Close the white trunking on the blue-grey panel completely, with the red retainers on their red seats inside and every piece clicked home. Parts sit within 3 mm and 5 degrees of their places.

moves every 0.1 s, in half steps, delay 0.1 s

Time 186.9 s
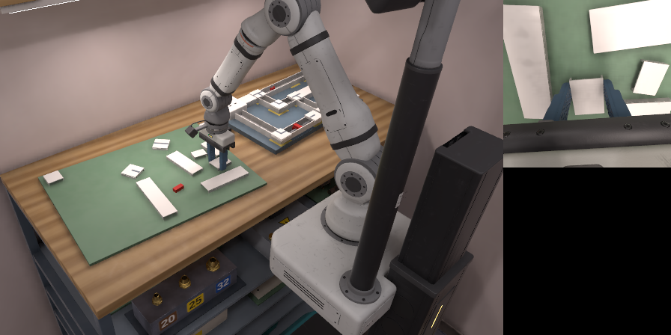C538 R482714526500600500431500573042e525582491

R501468502500496500500
R505438511500488500500
R521422541500470500500
R539430578500452500500
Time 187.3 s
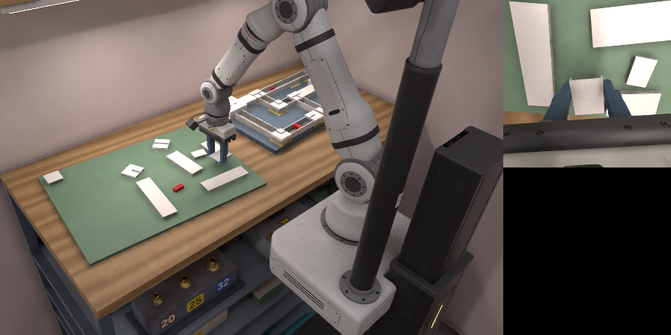C538 R482706528500600500427500568042e528579489

R552456608500442500500
R560482619500440500500
R562498622500440500500
R561500625502440499500
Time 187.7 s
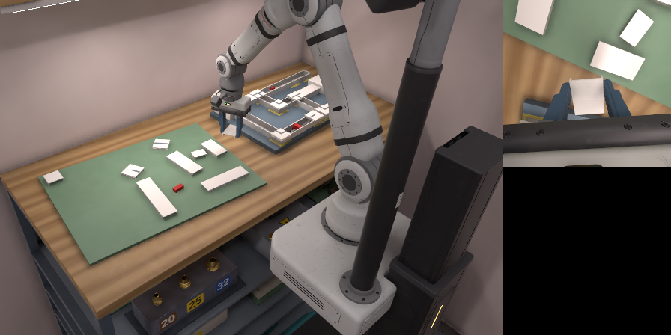C538 R493698549500600499406500534042e536578494

R560502624502440499500
R560500624502440499500
R561502625501440502500
R563500624501440502500
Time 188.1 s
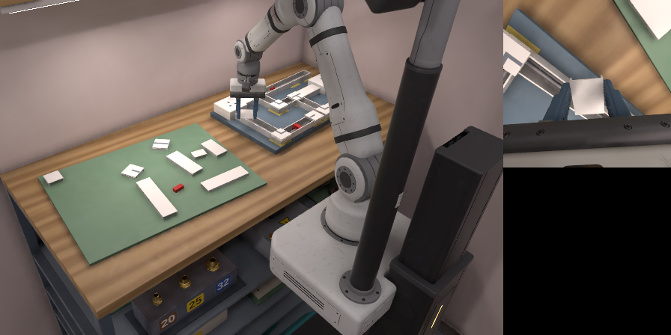C538 R506698574500600500400500493042e540584508

R562502622500440500500
R559502622502440499500
R556506614502444499500
R550508602503450501500
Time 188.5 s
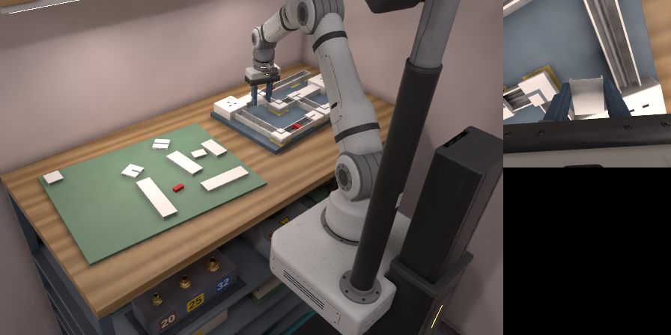C538 R518699600500600499412500452042e545594522

R539512578501460502500
R527512557501472502500
R515510533502484499500
R508504516502492499500
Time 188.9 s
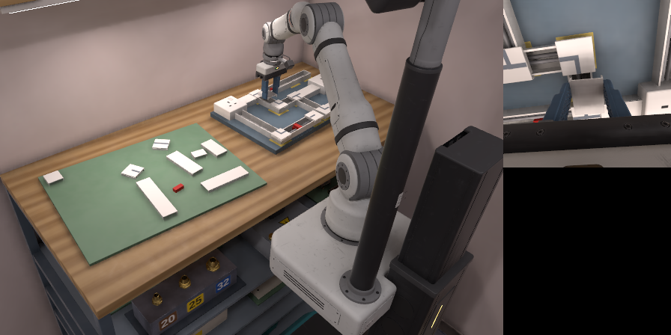C538 R526701615499600500427499432042e549604532

R502502503
hold
hold
R500508500
R501518502
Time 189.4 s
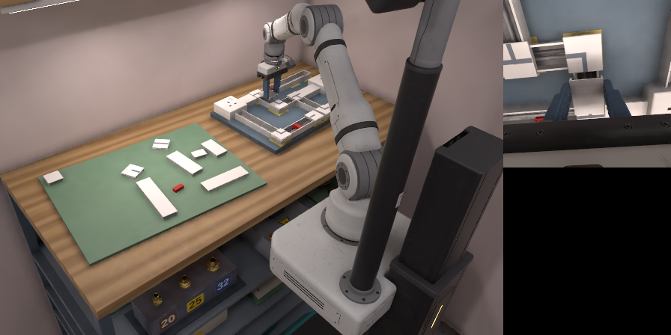C538 R526702616500600500428500430042e549606534

R501524502
R500524500
R499522498
R500522500
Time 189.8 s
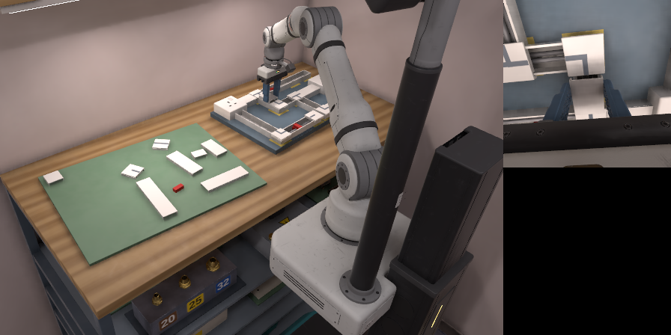C538 R526706616500600500428500430042e549608535

R500524500
R502526499
R500526500
R500524500
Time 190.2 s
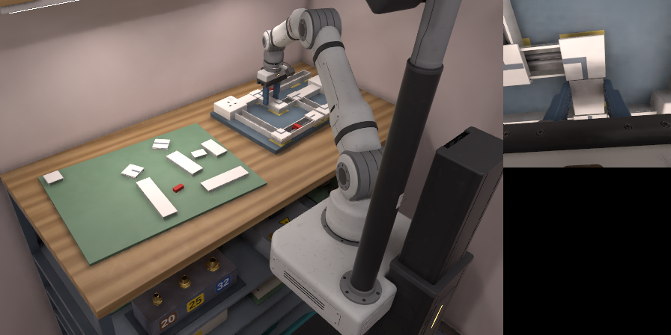C538 R526708616500600501428501430042e548609536

R500510500
R500498500
R500494500
hold
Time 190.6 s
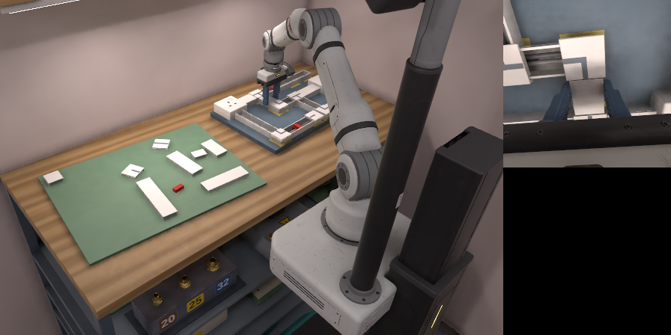C538 R526708616500600501428501430042e548609535

hold
R500494500498500501512
hold
hold
hold
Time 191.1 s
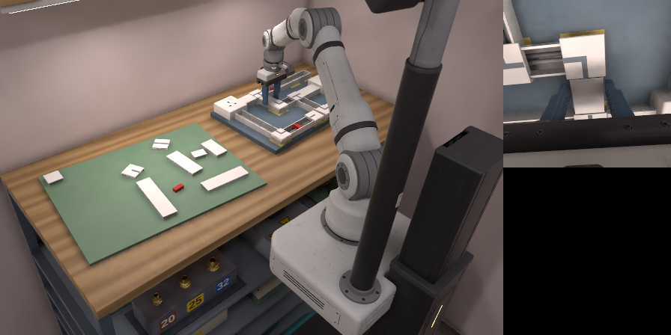C538 R526707616500600500428500430052e548608535

hold
hold
R499486496
R495460489
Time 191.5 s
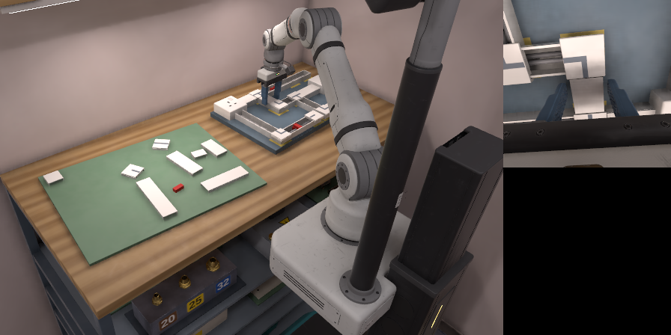C538 R526707616500600500428500430054e549608535

R480450463
R455464424
R439484396500502500500
R433494388
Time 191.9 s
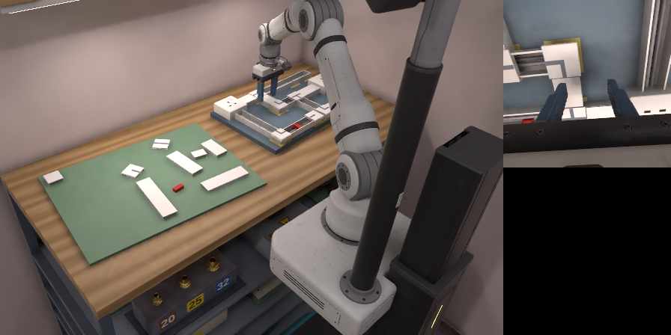C538 R520700606500600500428500430054e547600529

R435496387500502500500
R435498387
R435500387499502498500
R433500388
